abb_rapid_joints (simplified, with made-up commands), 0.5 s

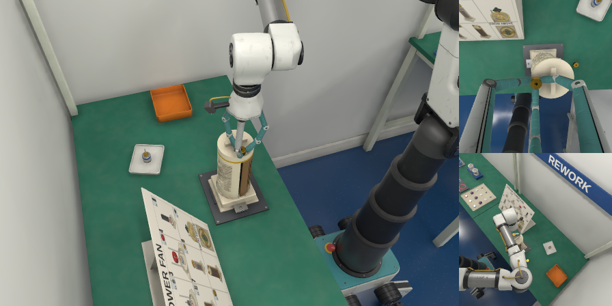R joints 83 46 -94 124 80 -85 -161, 478 -131 254, 0 0 -100, -50 -86 0, 19, tips 0 -15 198, 15 9 200, -13 8 199. Torso joints 534. Base. Camera 701 428 979, -20 -60 -78, -96 29 3
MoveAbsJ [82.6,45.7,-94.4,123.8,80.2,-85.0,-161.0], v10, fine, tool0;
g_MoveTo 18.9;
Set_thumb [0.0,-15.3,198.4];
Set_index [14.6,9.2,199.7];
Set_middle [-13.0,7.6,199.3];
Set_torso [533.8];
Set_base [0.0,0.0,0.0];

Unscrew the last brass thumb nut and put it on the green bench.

MoveAbsJ [83.4,45.8,-93.7,124.0,81.3,-85.7,-161.0], v20, fine, tool0;
g_MoveTo 3.7;
Set_thumb [0.0,-7.0,196.2];
Set_index [-2.5,1.2,193.6];
Set_middle [3.0,1.4,193.1];
Set_base [0.0,0.1,0.0];
